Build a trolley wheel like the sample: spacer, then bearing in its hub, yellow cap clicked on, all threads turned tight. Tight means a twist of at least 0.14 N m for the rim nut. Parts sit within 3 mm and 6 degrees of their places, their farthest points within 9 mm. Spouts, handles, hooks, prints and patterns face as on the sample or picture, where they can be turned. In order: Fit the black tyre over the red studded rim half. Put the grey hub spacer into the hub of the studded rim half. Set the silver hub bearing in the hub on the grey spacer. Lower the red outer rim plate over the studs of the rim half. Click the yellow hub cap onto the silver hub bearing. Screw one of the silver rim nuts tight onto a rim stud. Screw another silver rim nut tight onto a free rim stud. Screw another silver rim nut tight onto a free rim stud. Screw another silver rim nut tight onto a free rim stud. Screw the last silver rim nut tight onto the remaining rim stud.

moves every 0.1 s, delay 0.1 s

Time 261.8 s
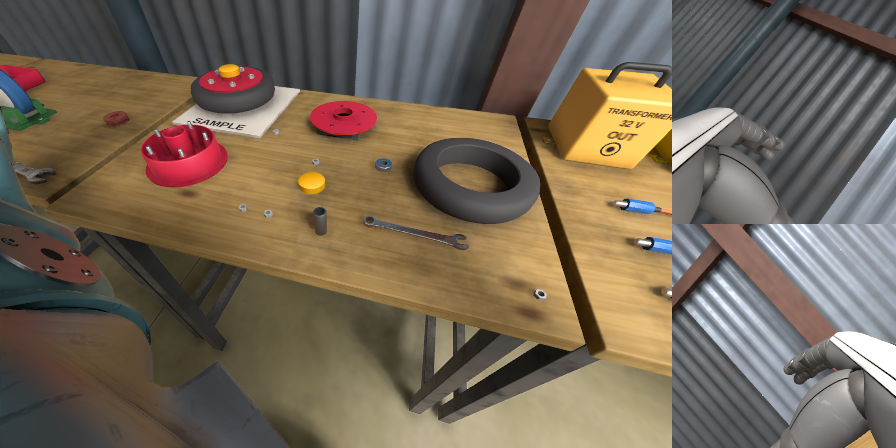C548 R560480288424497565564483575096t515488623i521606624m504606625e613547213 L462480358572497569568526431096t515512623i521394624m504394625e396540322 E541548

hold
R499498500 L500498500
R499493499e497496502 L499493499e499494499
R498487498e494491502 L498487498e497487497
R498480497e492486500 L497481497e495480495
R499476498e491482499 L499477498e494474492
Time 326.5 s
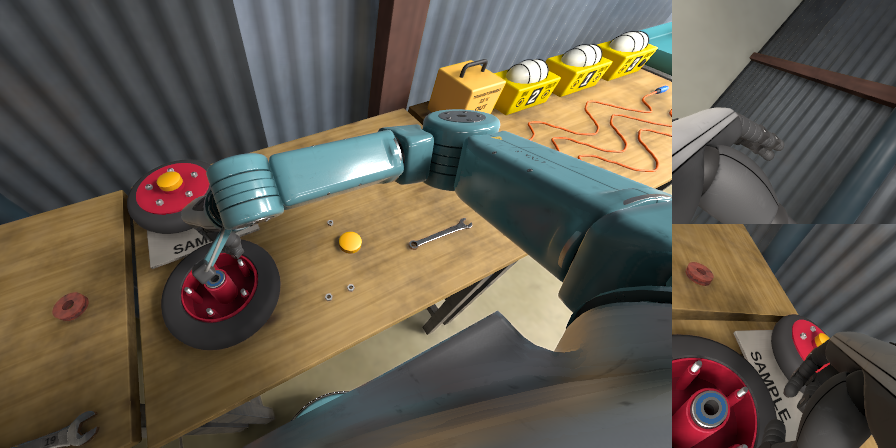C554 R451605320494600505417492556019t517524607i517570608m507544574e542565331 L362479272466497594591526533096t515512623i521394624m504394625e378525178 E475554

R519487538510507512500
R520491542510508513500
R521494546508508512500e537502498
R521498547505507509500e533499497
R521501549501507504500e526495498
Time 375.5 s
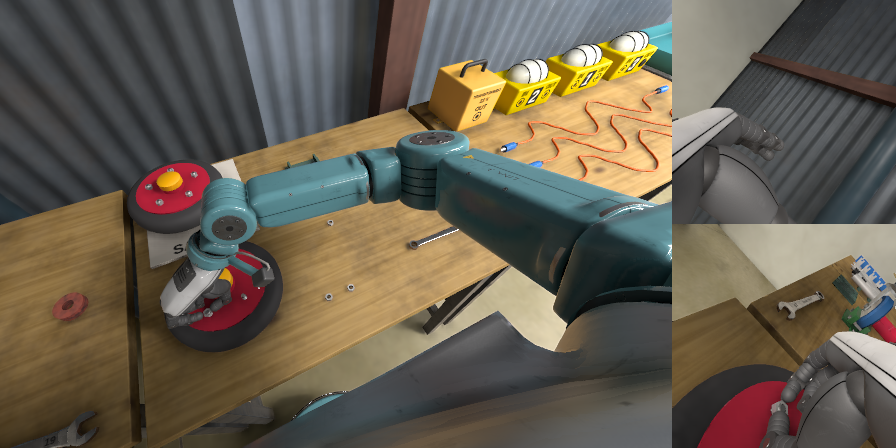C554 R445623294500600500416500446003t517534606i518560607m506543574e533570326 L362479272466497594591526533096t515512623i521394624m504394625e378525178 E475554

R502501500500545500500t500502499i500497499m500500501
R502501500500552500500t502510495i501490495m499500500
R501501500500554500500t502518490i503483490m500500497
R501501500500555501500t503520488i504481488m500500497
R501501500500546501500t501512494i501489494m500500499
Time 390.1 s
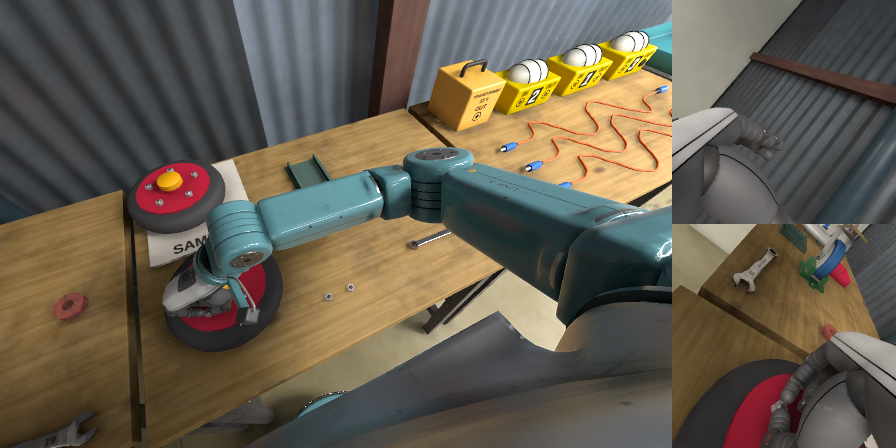C554 R445624294500600500400500496001t518536606i518560607m506543572e536576324 L362479272466497594591526533096t515512623i521394624m504394625e378525178 E475554

R501500501501552500500
R501500500501536500500t500501499i500499499m500500501
R500500500t499500500i500501500
R499500500500486500500t500499500i500502500
R499500500500461500500t500498500
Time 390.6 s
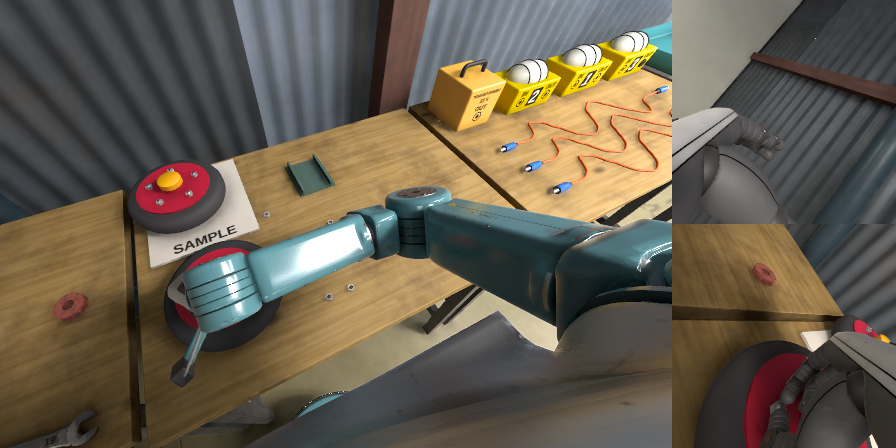C554 R445624294500600500414500551001t518535606i518559607m506543572e531586315 L362479272466497594591526533096t515512623i521394624m504394625e378525178 E475554

R499500500500449500500e517472525
R499500500499446500500
R499500500499447500500t500499501i500501500m500500501
R499499500499450501500t500500501i500499500m500500502
R499498500499464502500e490482506
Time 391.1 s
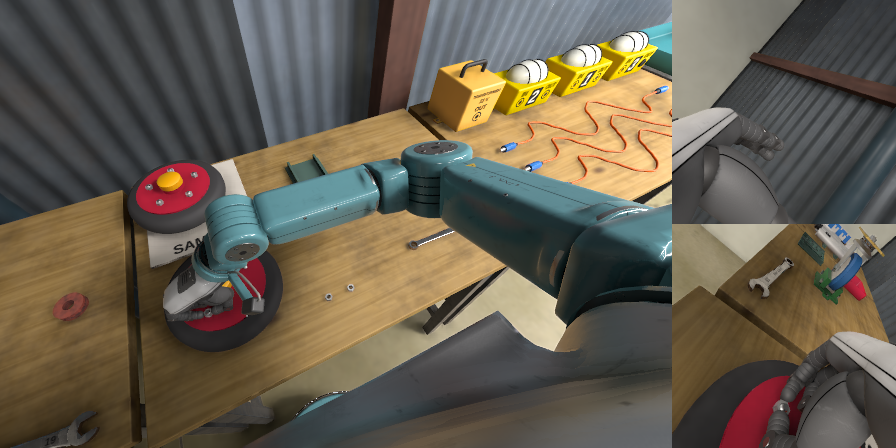C554 R445624294501600501406501466004t518533606i518561608m506543572e535574325 L362479272466497594591526533096t515512623i521394624m504394625e378525178 E475554

R499499500499483501500t501507497i501493497m500500499
R500500500500509500500t500503500i500497500m500500501e505510497
R501501501500533499500t500506497i500495497m500500499e513525492
R501501501500548500500t501513493i502488493m500500498
R501501501500553500500t503520487i504481487m500500497
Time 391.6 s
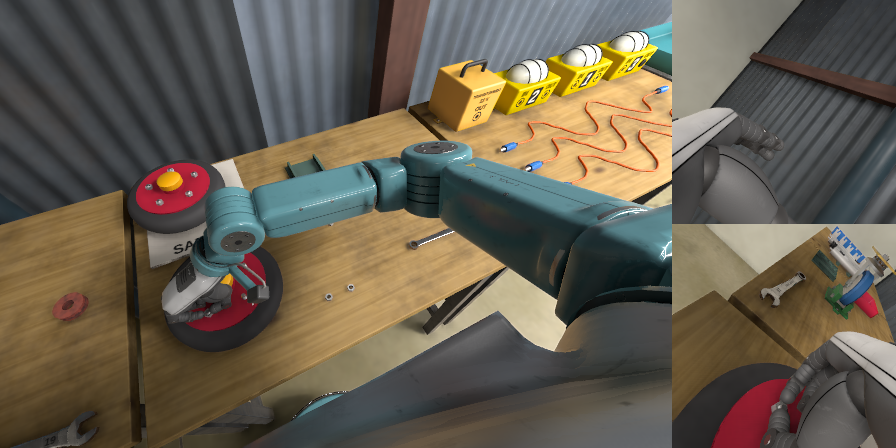C554 R445624294501600500404501472001t518536606i518560607m506543573e535574325 L362479272466497594591526533096t515512623i521394624m504394625e378525178 E475554

R501500501500554501500m500500497
R501500501500554501500m500500498
R501500501500542501500t501510495i502490495m500500499
R500500501500523500500t499500500i499500500m500500501
R499500501500495500500t499499500i499501500m500500502
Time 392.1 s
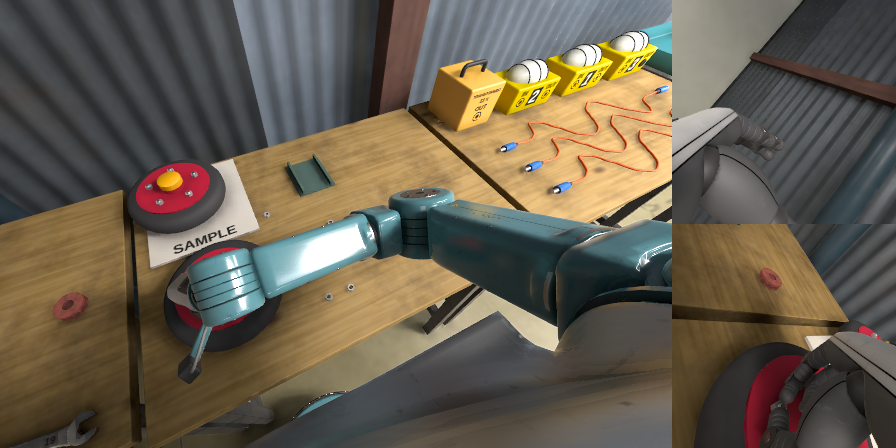C554 R445624294500600500414500552000t519536606i519559608m506543570e532587315 L362479272466497594591526533096t515512623i521394624m504394625e378525178 E475554

R499501501500468500500t500498500i499502500
R499501501500451500500
R499500500500446500500
R499499499499447501500t500499500
R499499499499449501500
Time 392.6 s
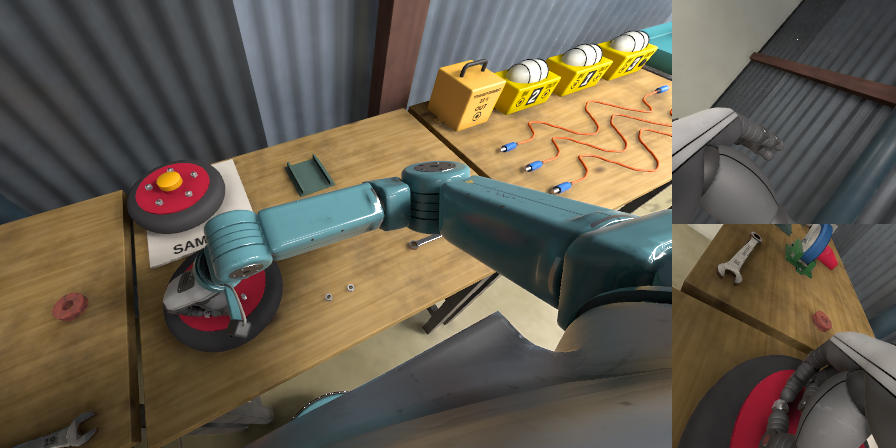C554 R445624294501600501401501489003t518534606i518561608m506543572e536580322 L362479272466497594591526533096t515512623i521394624m504394625e378525178 E475554

R499499500499459501500t499503499i500497499m500500503e488475509
R498498500499477501500t501512495i502490495m500500501
R499499500500500501500t502519490i503483490m500500497
R501500500500525500500t503521487i504482488m500500497e510510498
R501501500500542499500m500500497
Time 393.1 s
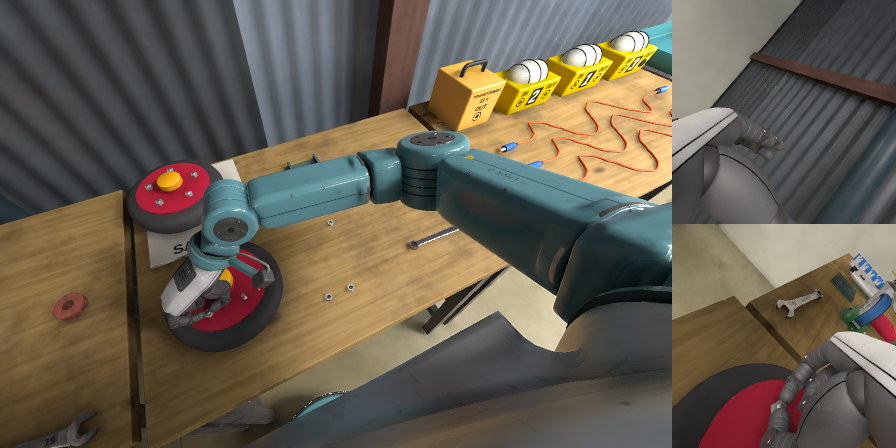C554 R445624294500600500412500452001t518536606i519559607m506543571e533571326 L362479272466497594591526533096t515512623i521394624m504394625e378525178 E475554

R501501500500550500500i503481487m500500497
R501501501500553501500
R501501501500555501500m500500497
R500501501500550501500t501514492i502487492m500500499
R500501501500531501500t500503498i500497498m500500501
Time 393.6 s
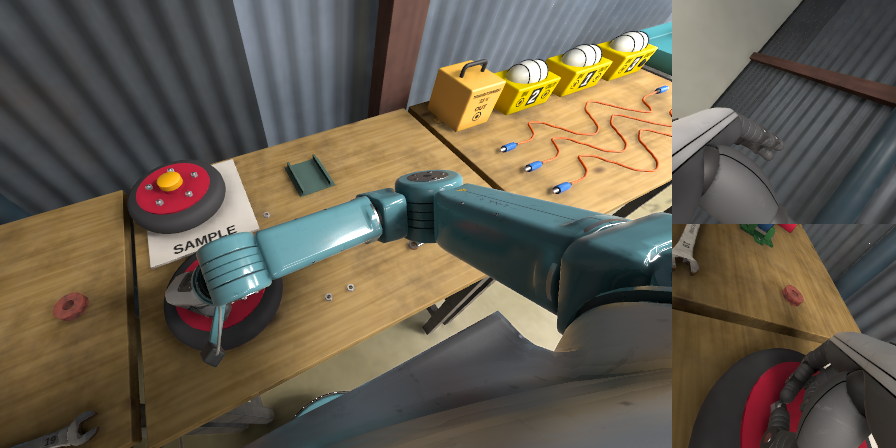C554 R445624294500600500407500538000t518536606i519560608m507543567e534582320 L362479272466497594591526533096t515512623i521394624m504394625e378525178 E475554

R500501501500507500500t500499500i500501500
R499501501500478500500t500498500i500502500
R499501501500457500500t500498500
R499500501500448500500i500502500
R499500500500447500500
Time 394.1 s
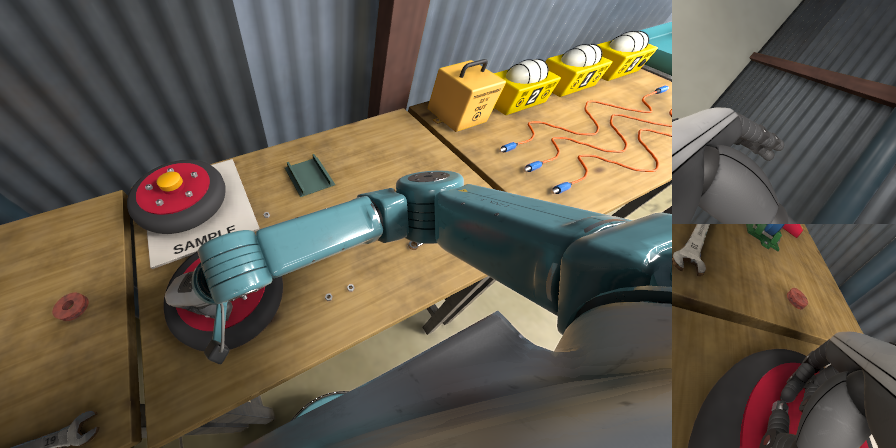C554 R445624294501600500401501516003t518534606i518561608m507543568e534583320 L362479272466497594591526533096t515512623i521394624m504394625e378525178 E475554

R499499500499449501500
R499498500499454501500m500500501
R498498500499470501500t500499500m500500503
Rt500498500m500500504
Rm500500504
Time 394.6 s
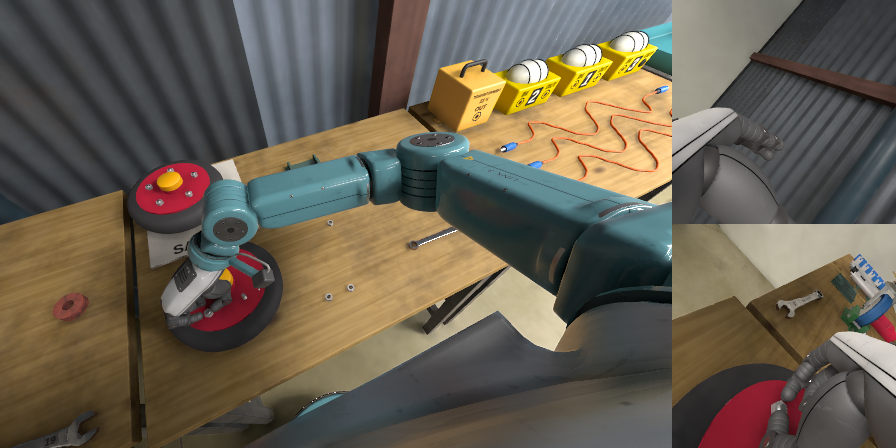C554 R444624294500600500416500446004t518533606i518562607m507543570e533571326 L362479272466497594591526533096t515512623i521394624m504394625e378525178 E475554

Rm500500503
hold
Rt500504500i500496500
R500500500500499500500
Rt500501500i499500500
R500500500500501500500t500504498i500497498m500500499
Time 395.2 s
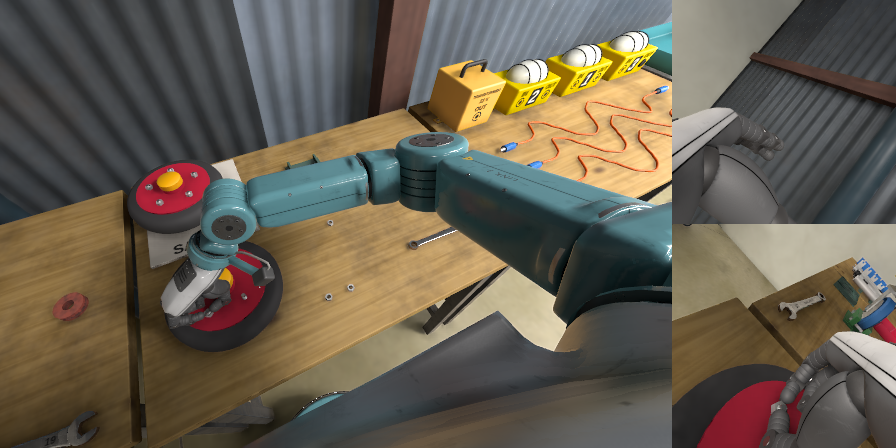C554 R444624294500600500416500446002t518535606i518559608m507543574e533571326 L362479272466497594591526533096t515512623i521394624m504394625e378525178 E475554

R500500500500510500500t501512494i502490494m500500497
R501501500500527500500t503519488i504482489e510509499
R501501500500541500500t503520487i504482488m500500497
R501501500500549500500t503521487i504481488m500500497
R501501500500552500500m500500497
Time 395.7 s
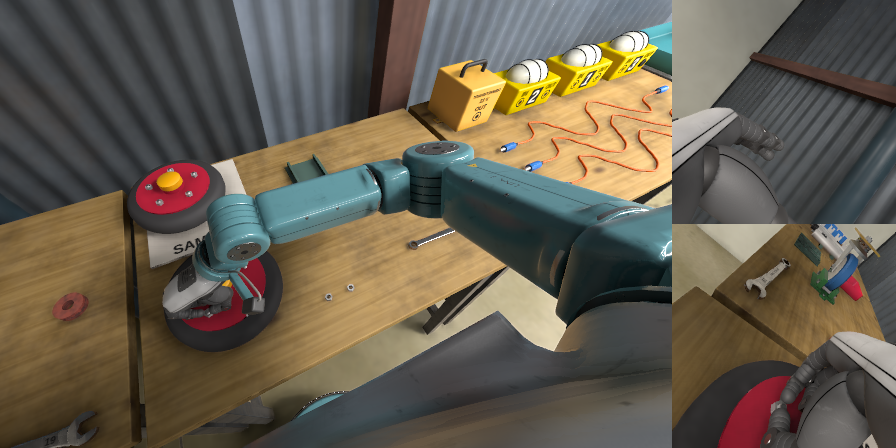C554 R445624294500600500401500484001t518536606i518559607m507543570e536574325 L362479272466497594591526533096t515512623i521394624m504394625e378525178 E475554

R501501500500553500500m500500497
R500501500500547500500t501514492i502487493m500500499
R500501501500529500500t500503498i500497498m500500501
R500501501500506500500t500499500i500501500m500500502
R499501501500478500500t500498500i500502500
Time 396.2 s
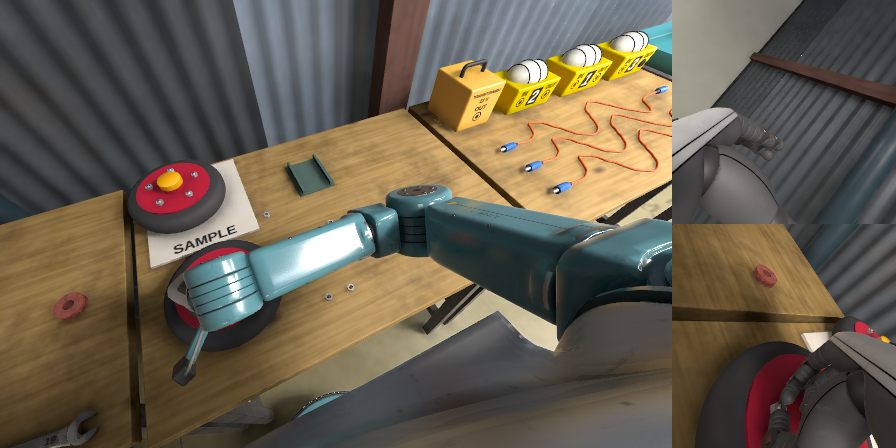C554 R445624294500600500415500553001t517535606i518559607m507543568e531586316 L362479272466497594591526533096t515512623i521394624m504394625e378525178 E475554

R499501501500457500500i500503500
R500501501500447500500t500499500i500502500
R500500500500446500500
R499499500500449500500
R498499500499454500500t500502500m500500505
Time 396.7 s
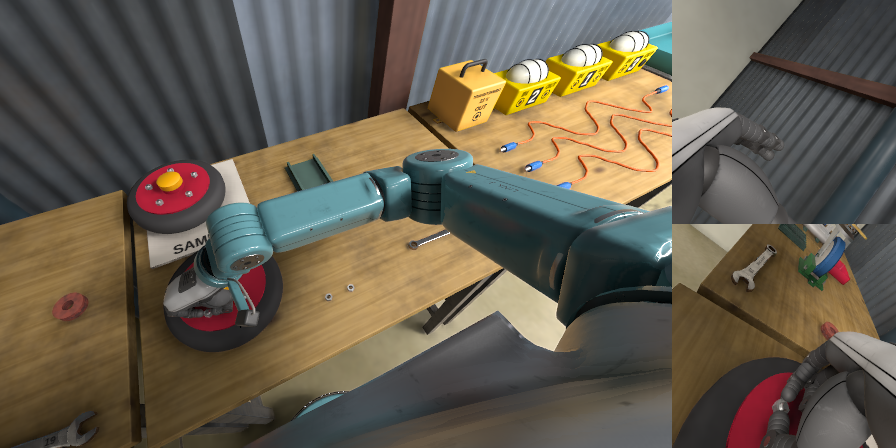C554 R445624294501600501402501479004t517534606i518562607m507543569e536577324 L362479272466497594591526533096t515512623i521394624m504394625e378525178 E475554

R498499500499469501500t500505498i500496499m500500504
R499499499t500501500i500499500m500500504
R501500500500512500500t500501499i500498499
R501500500500533499500t501503498i501498499m500500499e511511498
R501501500500546499500t501504498i501497499m500500498
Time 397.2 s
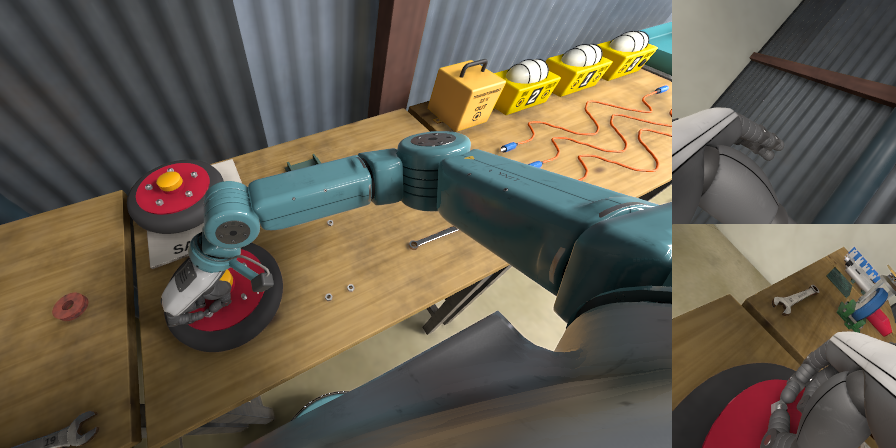C554 R445624294500600500409500458001t517536606i518560607m507543574e534571326 L362479272466497594591526533096t515512623i521394624m504394625e378525178 E475554

R501500501500551500500i501496498m500500497
R501500500500553501500t500504498i500495498
R500500500501554501500t500505498m500500498
R500500500501542501500t500502499i500498499m500501500
R500500501501522500500t501500500i501500500m500500501
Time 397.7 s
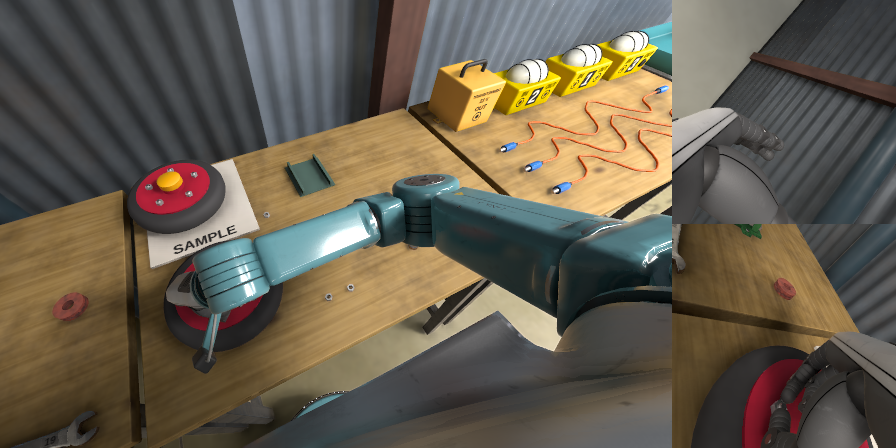C554 R445624294500600500410500544001t517536606i518560607m507543570e533583319 L362479272466497594591526533096t515512623i521394624m504394625e378525178 E475554

R499500501500494500500t501499500i501502500
R499501500500468500500i500502500
R499501500500452500500
R500500500500446499500
R499500500499447500500
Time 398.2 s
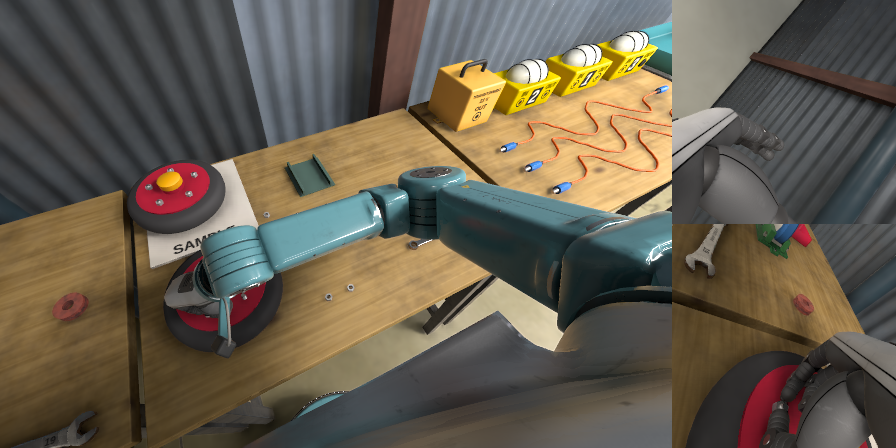C554 R445624294501600500400500509003t518535606i519562607m507543572e535582320 L362479272466497594591526533096t515512623i521394624m504394625e378525178 E475554

R498499500499450501500
R498499500499459501500t499499500
R499498500499477501500
hold
R500500501500499500500t500499500m500500501
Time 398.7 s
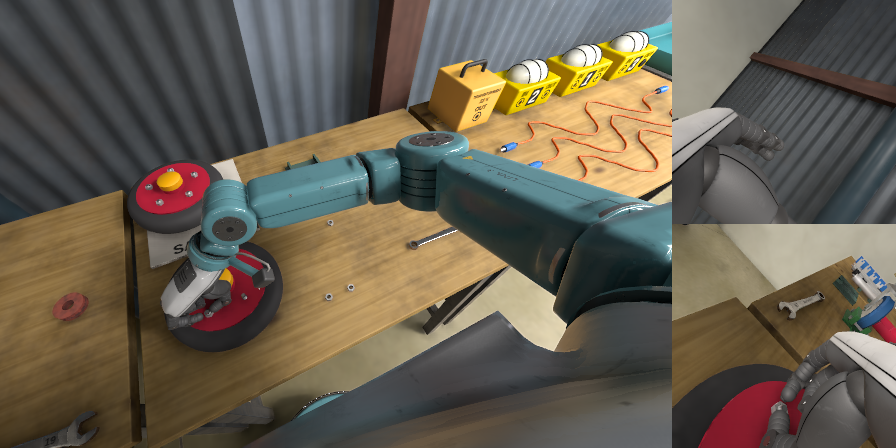C554 R445624294500600500416500446004t518534606i518562607m507543572e533571326 L362479272466497594591526533096t515512623i521394624m504394625e378525178 E475554

Rt500499500m500500502
Rt500498500
Rt500501501i499499501m499501502
Rt500504501i500496501
hold
Ri501495500
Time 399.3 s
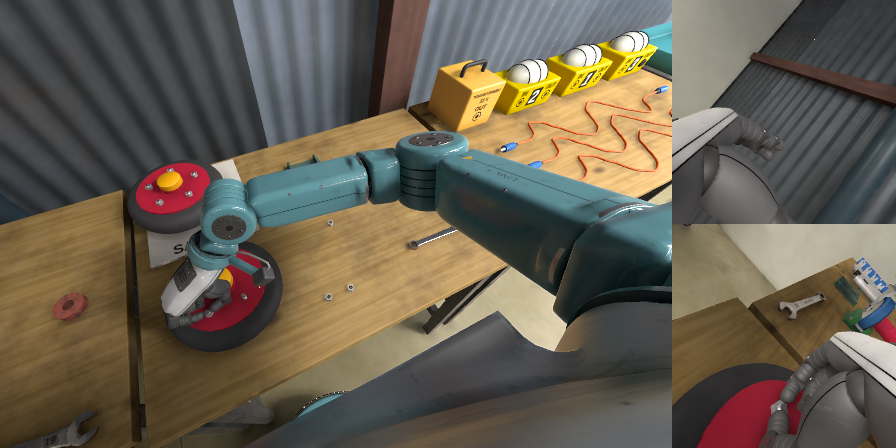C554 R444624294500600500416500446002t518535607i518560608m506544574e533571326 L362479272466497594591526533096t515512623i521394624m504394625e378525178 E475554

R500500499500501500500t500500499i500498499
Rt501502497i501496497m500500499
R500501500500502500500i501495497m500500498
R500501500500502500500t501503498
R501500500500502500500t500504499m500500498
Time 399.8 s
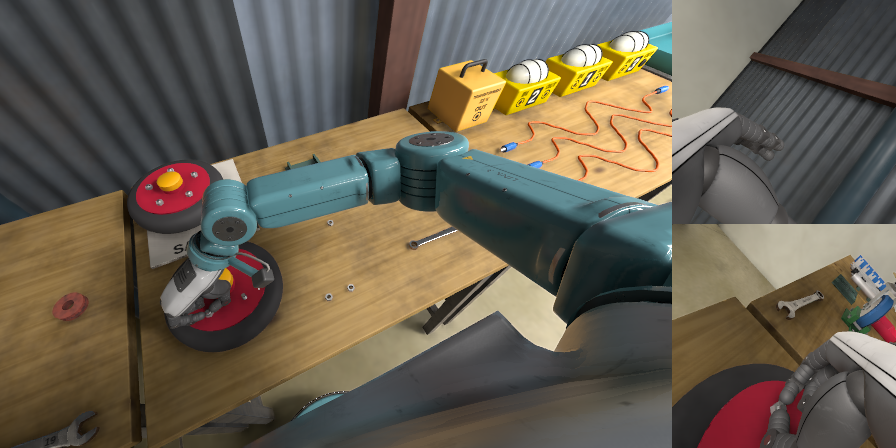C554 R444624294500600500415500448002t518535606i519558608m506544573e533571326 L362479272466497594591526533096t515512623i521394624m504394625e378525178 E475554

R501500500500502500500m500500498
R501500500500502500500t501505498i501494497
R501500500500502500500t501506498i501493497m500500498
R500501500500502500500t501506497i501493496
R500501500500502500500t501507497i501492496
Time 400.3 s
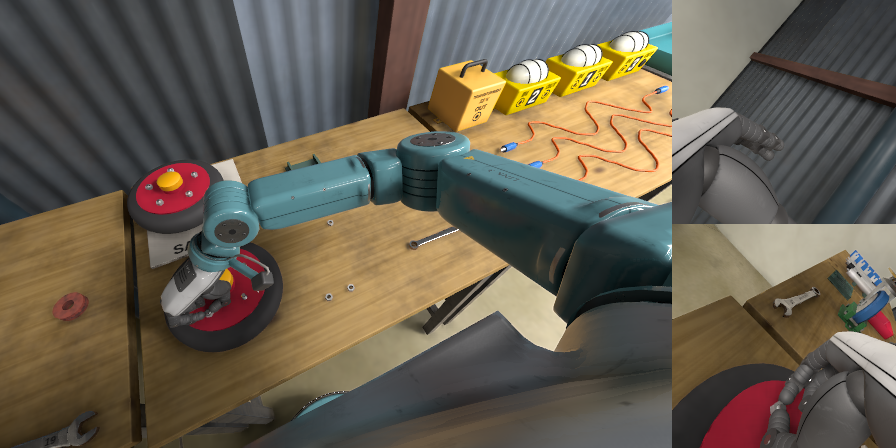C554 R444624294500600500413500451001t518535606i519558608m506544570e533571326 L362479272466497594591526533096t515512623i521394624m504394625e378525178 E475554

R501501500500502500500
R501501500500502500500t501508496i502491495m500500499
R500501500500502500500e500497502
R500501500500502500500t501509495i502490494
R501501500500502500500
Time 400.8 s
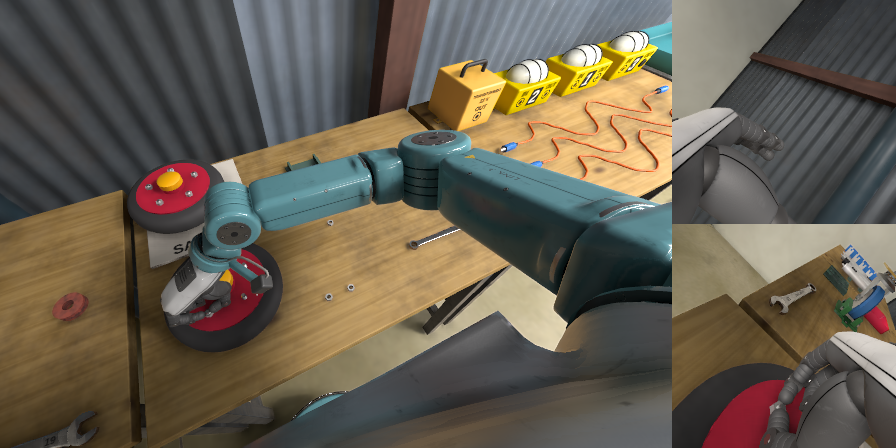C554 R444624294500600500411500454001t518535606i519558608m506544569e534571326 L362479272466497594591526533096t515512623i521394624m504394625e378525178 E475554

hold
Rt501511494i502488493m500500499
hold
hold
Rt501512494i500487492m500500499
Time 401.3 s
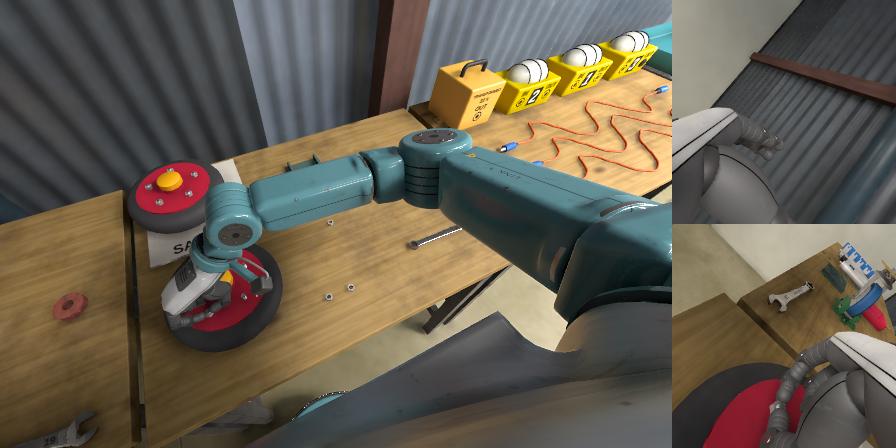C554 R444624294500600500411500455001t518535606i522558608m506544568e534570326 L362479272466497594591526533096t515512623i521394624m504394625e378525178 E475554

R500500499500501499500
Rt501513493i500486491m500500499
R500501501500501500500t502514492m500500499
hold
Rt502515491i502485490m500500499
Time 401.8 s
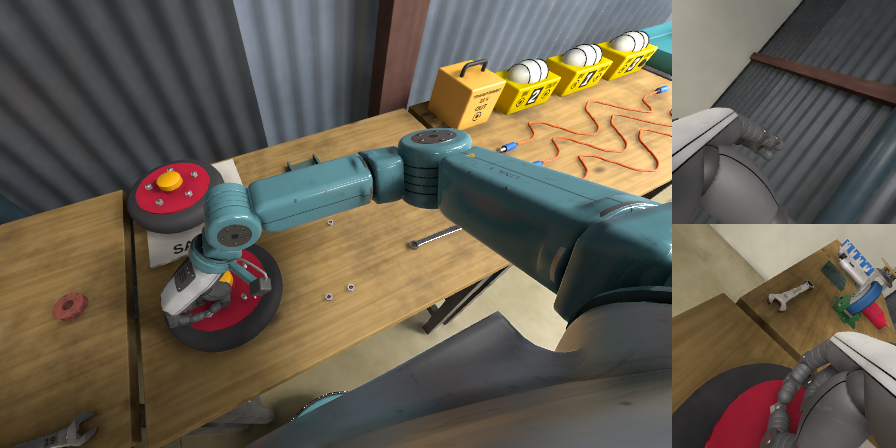C554 R444624294500600500410500456001t518535606i520558608m506544567e534570326 L362479272466497594591526533096t515512623i521394624m504394625e378525178 E475554

hold
Rt503516490i502484489m500500499
hold
Rt503518490i504483489m500501499
hold
R500501501500508500500t503519489i504482488
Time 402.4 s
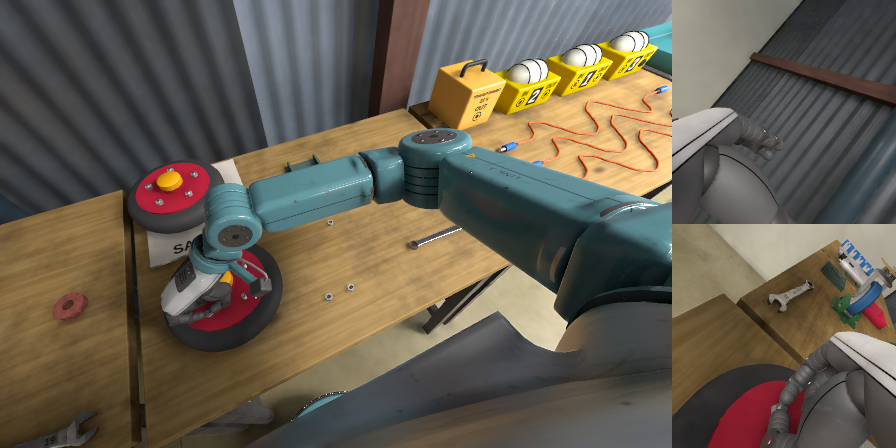C554 R445624294500600500410500456001t517535606i518558608m506544565e534570326 L362479272466497594591526533096t515512623i521394624m504394625e378525178 E475554

R500501501500522500500
R501501501500532500500t503520488i504481487m500500499
R501501502500536500500
R501501502500536500500t504520487i504480485
R501501502500536500500
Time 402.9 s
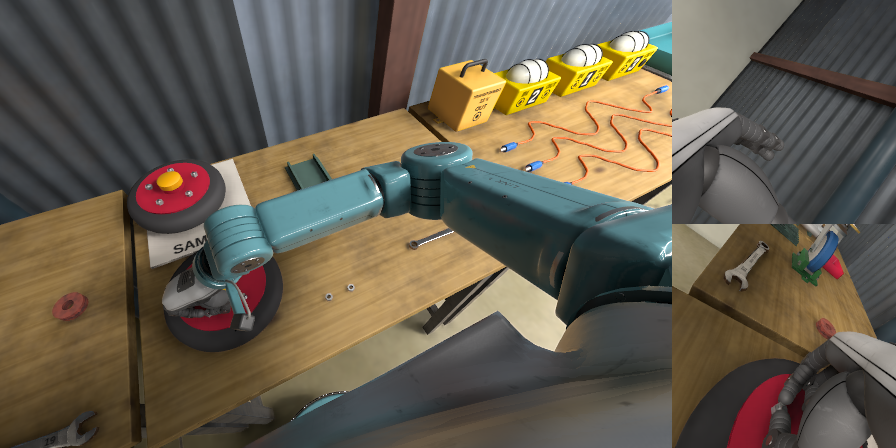C554 R445624294500600500400500499001t517535606i519558609m506545564e536575325 L362479272466497594591526533096t515512623i521394624m504394625e378525178 E475554

R501501501500537500500t505521486m500500499
R501501501501537500500
R501501501501529500500
R500501501500516500500
Rt507522486i504479484
